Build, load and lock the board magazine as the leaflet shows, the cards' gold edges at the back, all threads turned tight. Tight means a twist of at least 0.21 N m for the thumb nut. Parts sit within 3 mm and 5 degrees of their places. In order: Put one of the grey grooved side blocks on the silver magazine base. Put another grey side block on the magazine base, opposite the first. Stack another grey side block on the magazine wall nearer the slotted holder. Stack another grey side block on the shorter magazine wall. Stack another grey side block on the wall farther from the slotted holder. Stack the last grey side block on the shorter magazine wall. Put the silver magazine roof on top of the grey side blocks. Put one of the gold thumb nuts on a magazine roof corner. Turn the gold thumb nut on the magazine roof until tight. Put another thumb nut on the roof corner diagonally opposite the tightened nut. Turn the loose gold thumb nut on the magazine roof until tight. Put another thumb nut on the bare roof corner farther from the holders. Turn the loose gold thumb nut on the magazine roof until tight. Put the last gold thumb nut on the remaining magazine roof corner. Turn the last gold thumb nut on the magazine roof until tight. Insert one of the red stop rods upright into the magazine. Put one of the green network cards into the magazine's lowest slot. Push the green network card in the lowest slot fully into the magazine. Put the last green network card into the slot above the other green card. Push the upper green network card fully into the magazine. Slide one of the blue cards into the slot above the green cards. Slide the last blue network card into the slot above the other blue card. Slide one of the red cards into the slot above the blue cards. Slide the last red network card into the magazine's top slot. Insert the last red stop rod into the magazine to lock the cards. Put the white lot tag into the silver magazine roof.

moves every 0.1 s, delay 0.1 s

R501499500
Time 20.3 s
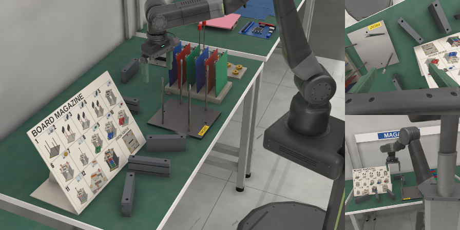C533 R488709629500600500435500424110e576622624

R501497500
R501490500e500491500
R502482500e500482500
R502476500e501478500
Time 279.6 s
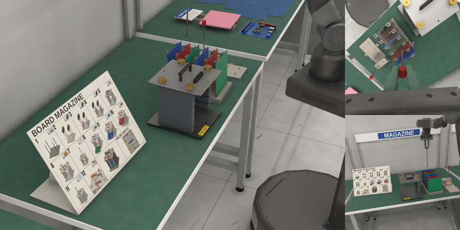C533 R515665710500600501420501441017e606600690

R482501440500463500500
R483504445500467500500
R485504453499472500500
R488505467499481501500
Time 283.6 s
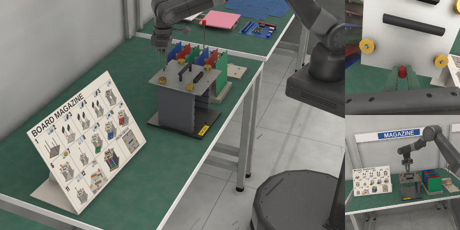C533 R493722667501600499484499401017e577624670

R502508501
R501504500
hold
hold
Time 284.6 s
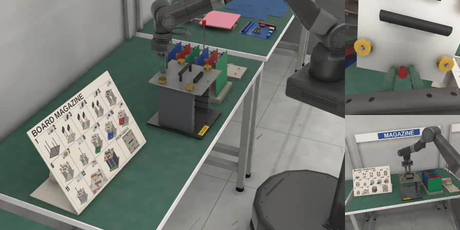C533 R493725667502600499484499401028e575625670

hold
R502490500
R503481501
R506478503500497500500
R511481507500493500500
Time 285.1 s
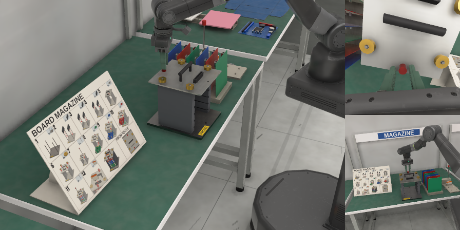C533 R494720667501600499484499401028e577623670

R522483516500485500500
R534485526499476500500
R544488533499469499500
R549492536499466499500
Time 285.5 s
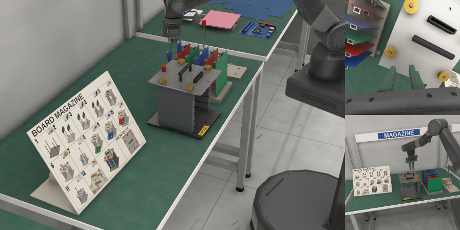C533 R505714676502600498513498401028e585615675

R551498537499465499500
R553503536499465499500
R553510534498467499500
R553515533498469500500
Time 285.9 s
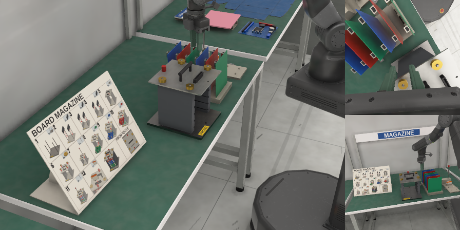C533 R527714692504600498561496421028e599604683

R549517530499471500500
R543517526499475500500
R532514519499482499500
R521510512500488499500
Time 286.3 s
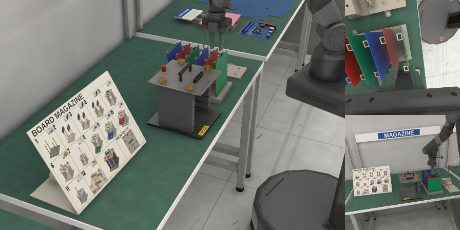C533 R547722705505600497587494452028e608599689

R510505506500494500500
R504502502
hold
hold
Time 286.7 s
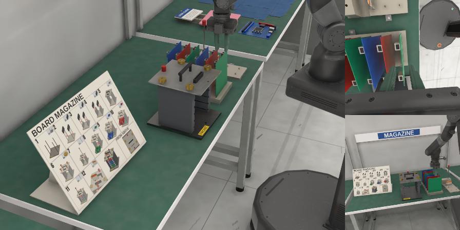C533 R551724707505600497591494459028e609598690

hold
hold
hold
R500499500
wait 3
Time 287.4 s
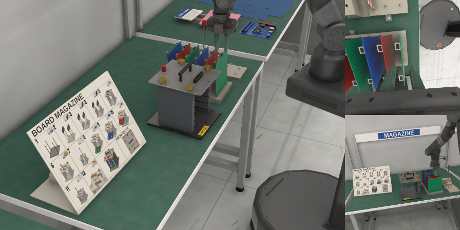C533 R551724707505600497591494459028e609598690

R501508500
R502516501
R502522500
R503524500
R502521500
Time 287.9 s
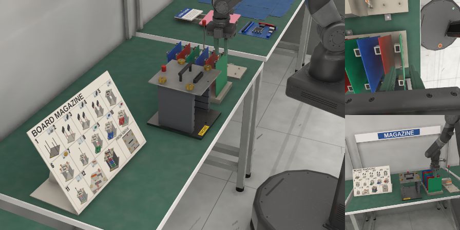C533 R551730707505600497591494459028e604600690

R502516500
R502509500
hold
hold
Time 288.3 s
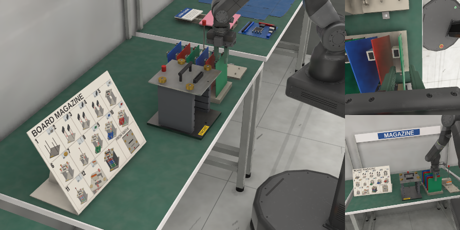C533 R551738707505600497591494459028e599604690

R501499500500500500472
hold
hold
hold
hold
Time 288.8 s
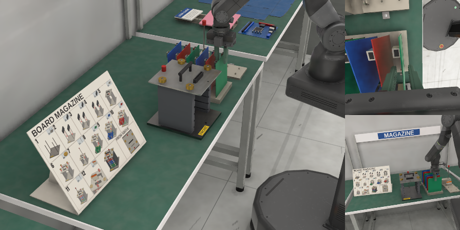C533 R551738707506600497591494459013e599604690

hold
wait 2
R500491501
R500482500
R502479497502500499500
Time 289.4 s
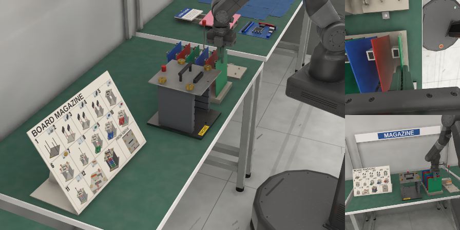C533 R551736707506600497591494459002e600603690

R506481493504502496500
R513484482509504491500
R521487472514506486500
R526490464521506486500
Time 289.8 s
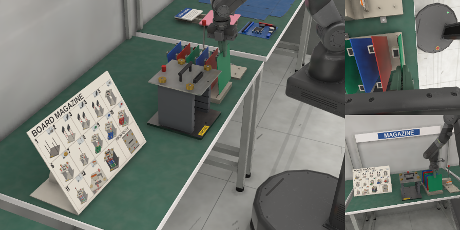C533 R554728703513599504589490455001e605600686

R527492461526506488500
R527495461529505492500
R525499463531503496500
R522504464532501502500
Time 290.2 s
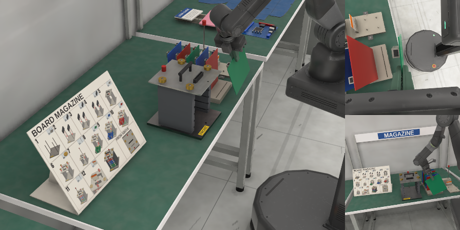C533 R565725686532587538583494444001e604602669

R519509465532498508500
R517514466532494514500
R514518466531490519500
R511523466527486524500
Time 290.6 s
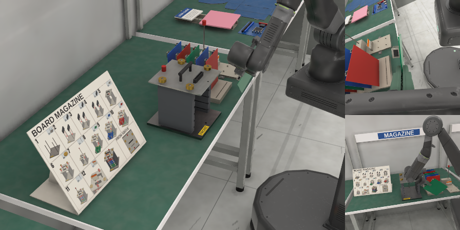C533 R573729670521560577583531453001e603613642

R508527467522483527500
R506531467516479530500
R504534466511475532500
R502536466505471533500
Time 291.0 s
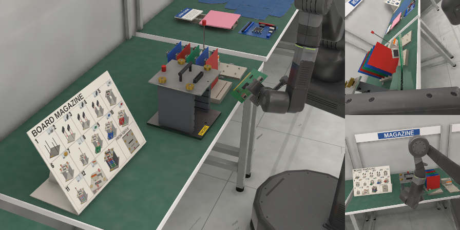C533 R577741654479529593568573493001e610635611

R500537466499468531500
R497537467492466528500
R493536470487466524500
R486531478486470517500
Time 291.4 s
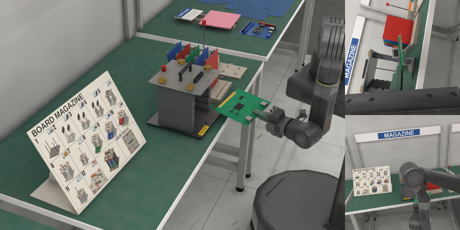C533 R577757638429506570523596515001e624663590

R481524487487476511500
R480514498491485506500
R481506505496494503500
R488501505498498501500
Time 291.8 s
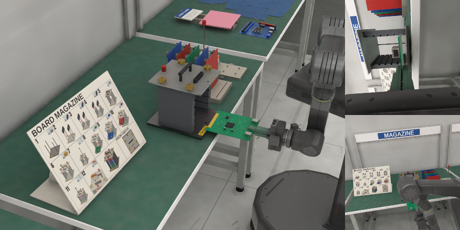C533 R571768631408500539501600502001e618680588

hold
R499499502
R499499502
hold
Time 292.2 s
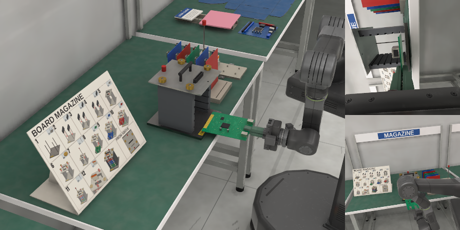C533 R568768632407500537500600500001e613681590

hold
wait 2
R499499502
hold
hold
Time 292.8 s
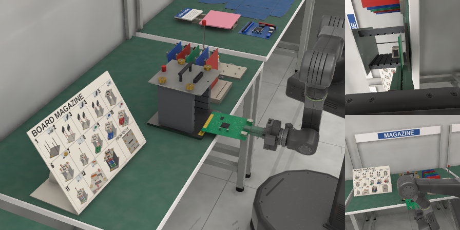C533 R567768632407500537500600500001e612681590

hold
R494500505
R488500507500501501500
R488500507
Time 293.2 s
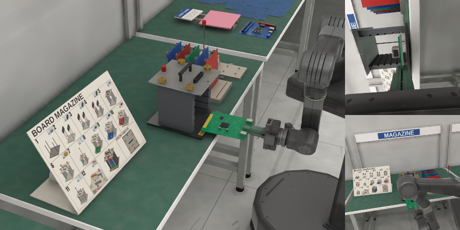C533 R566768633407500537500600500001e610681591

R492499506
R495499507
R497499508
R495499507
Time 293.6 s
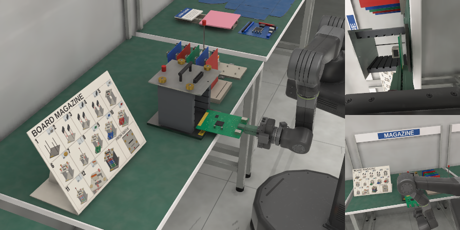C533 R562768636407500538500600500001e604681594

R493500505500501500500
R490500501500505500500
R488499497500507500500
R492499498500505500500
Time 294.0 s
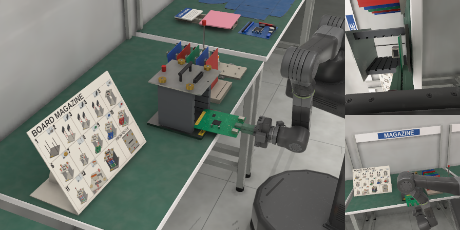C533 R559768637408500539500600500001e600681596

hold
hold
hold
hold
R491499505500501500500
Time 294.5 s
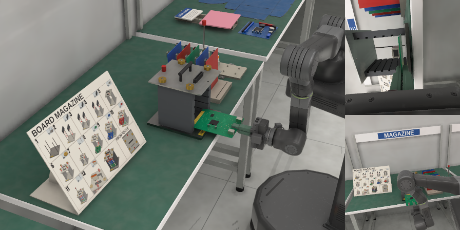C533 R557768636410500543500600500001e600680597

R480499509
R470500514500501501500
R466500518
R470499517500500500500
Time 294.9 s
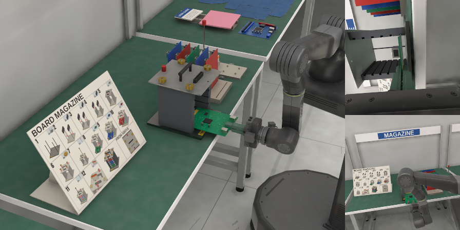C533 R549768639411500545500600500001e590680603

R479499512500500500514
R490499506
hold
R500499501
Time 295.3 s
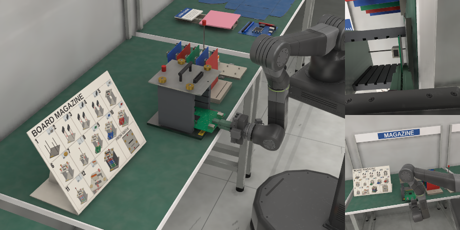C533 R539768644411500545500600500001e580679613

hold
hold
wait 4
R501500500
hold
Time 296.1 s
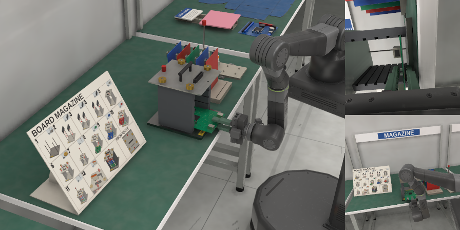C533 R539768644411499545499600500015e579679613

hold
hold
R507499498
R514498494
R518494492
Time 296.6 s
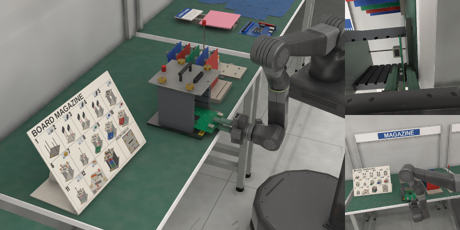C533 R540768644411499545500600500015e581679612

R517489492500500500540
R511480495500500500540
R504473499500500500540
R501476501500501500540
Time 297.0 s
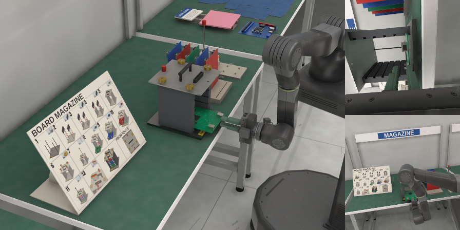C533 R547763640410499545499600500015e588674606

R500483501500501500540
R500491500500500500540
R500497501500500500540
R500499501500500500540
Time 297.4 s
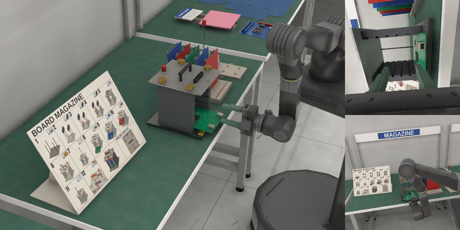C533 R547756640411500545500600500055e590666607

hold
hold
R499500502
R493500505
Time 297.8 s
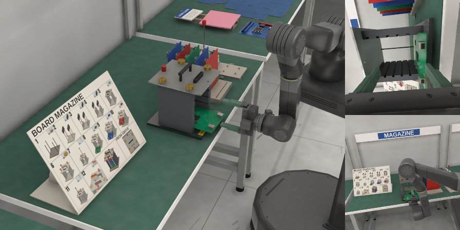C533 R547755640411500545500600500095e590666607

R486500508
R480499511
R477499513
R479500512
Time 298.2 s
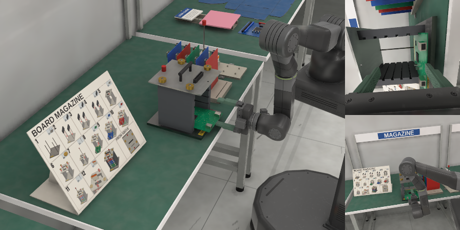C533 R541755643411500545500600500095e584666613

R483500510
R488499508
R491499506
hold
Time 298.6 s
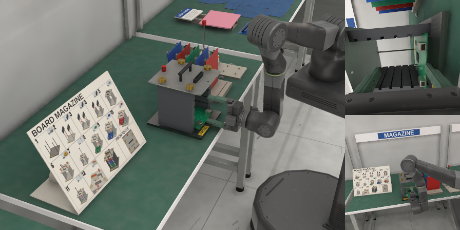C533 R533755647411500545500600500095e576666621

R499500501
hold
hold
R510499496
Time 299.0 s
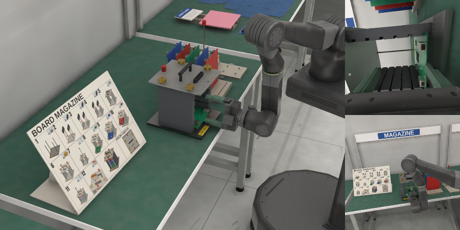C533 R532755648411500545500600500095e575666622

R519499492
R525496491501502500500
R527492494503506498460
R527480505508515495460
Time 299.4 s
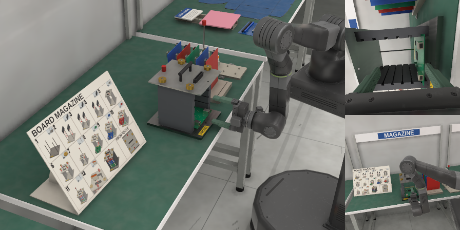C533 R540754645412500547500600502095e581665615

R526467517512524491460
R525458527512530485460
R524454533510534480460
R520454536506535475471
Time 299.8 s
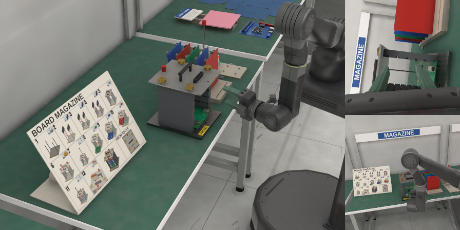C533 R552739653435503576521597514055e595651610

R516456538500535472500
R510462542493533469500
R503469543486531468500
R495478544479526469500
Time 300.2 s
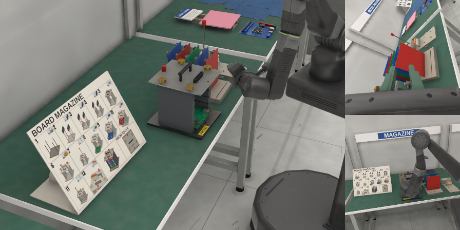C533 R557722669486525596564576489026e598627628

R489486544472520472500
R483493543468514477500
R477498541465509483500
R472503540463504489500
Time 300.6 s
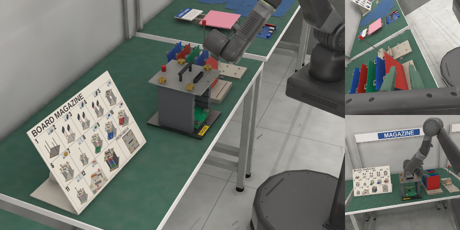C533 R551717688528561574577531445026e594613655

R468506540462499495500
R465507540463494502500
R464508540465491508500
R465507538469489512500
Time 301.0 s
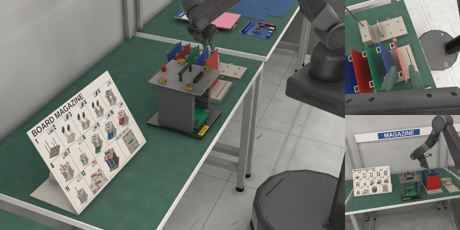C533 R536720706530590531580493441026e591610678

R468506534474488515500
R476506525482490514500
R485505516489493511500
R493503507495496506500
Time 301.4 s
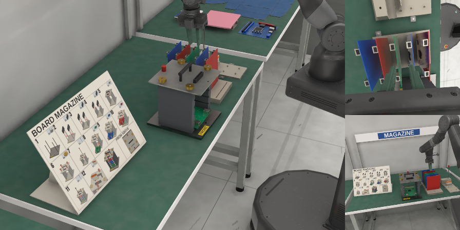C533 R523723719509600500590492457026e589610694

R499500502
R501499500
hold
hold
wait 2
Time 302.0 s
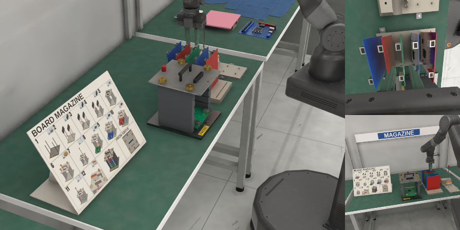C533 R522724720506600497591494459026e589611697

R503499499
hold
hold
hold
R501508499
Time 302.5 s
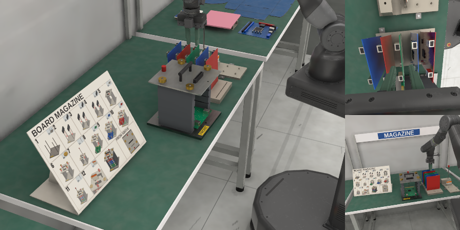C533 R522724720506600498591494459026e590610696

R501516499
R502522499
R503524499
R503521499
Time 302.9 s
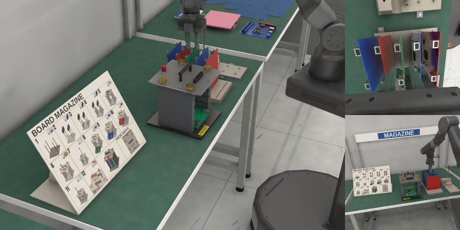C533 R522730720506600497591493459026e586613697

R503516500
R502509500
hold
hold
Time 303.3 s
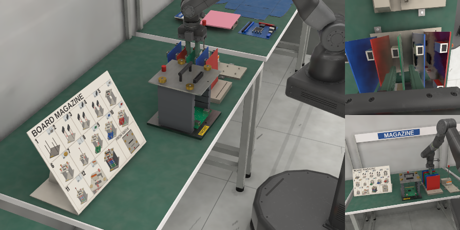C533 R523738720506600497591493459026e583616697

R501499500500500501474
hold
hold
hold
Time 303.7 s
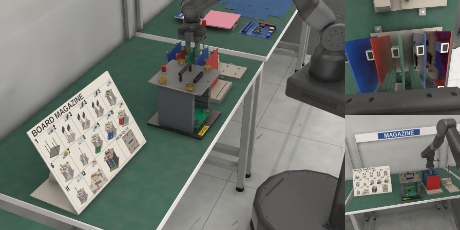C533 R523738719505600497591494459016e583616697

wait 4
R501498501
hold
hold
hold
R500489500
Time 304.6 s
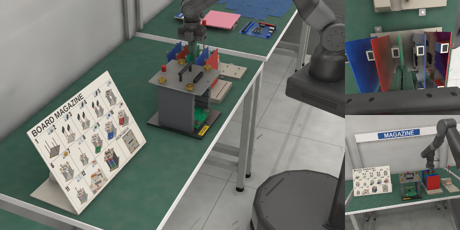C533 R523738720505600497591494459001e583616697

R500477500
R499463501
R499452502
R498445502
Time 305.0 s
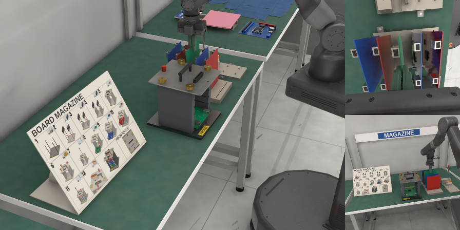C533 R522729720505600497591494459002e587612697

R498442501
R498441501
R500443500500500499500
R505452495501501498500
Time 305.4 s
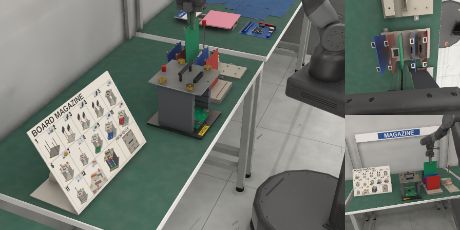C533 R521704720505600498591494459001e597605696

R511461486503503496500
R520472474506505494500
R528484464508506492500
R535496457511507491500
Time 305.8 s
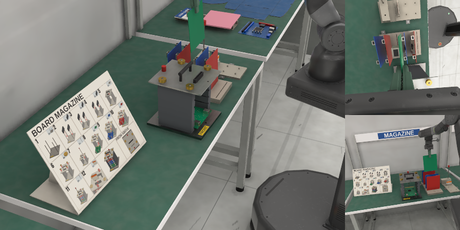C533 R525686714511599502589491454001e605600691

R537504454513507491500
R538510453513507491500
R538514454514506492500
R537518455517506494500
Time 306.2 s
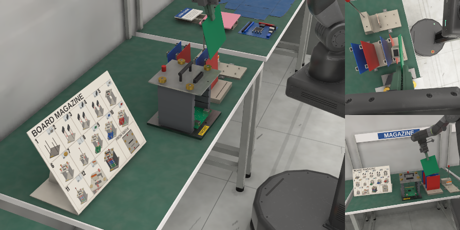C533 R541687694525595519582489443001e611597681

R536520457519506495500
R534524460523505497500
R532527462526504499500
R530529464528502502500
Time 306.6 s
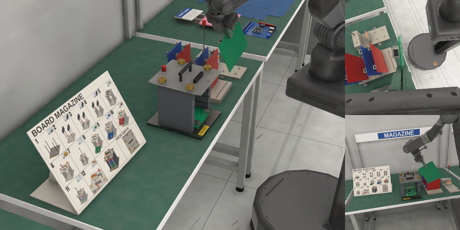C533 R556697675534583544576503435001e612599668

R528531467530499507500
R525533470531496512500
R521535471531492516500
R518537473529486522500
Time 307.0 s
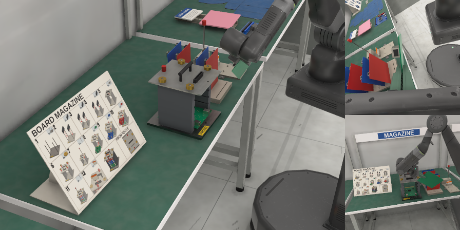C533 R568710660526558577575539446001e608609644

R515539474526481526500
R512541475520476529500
R509542475514471531500
R507543475507466531500
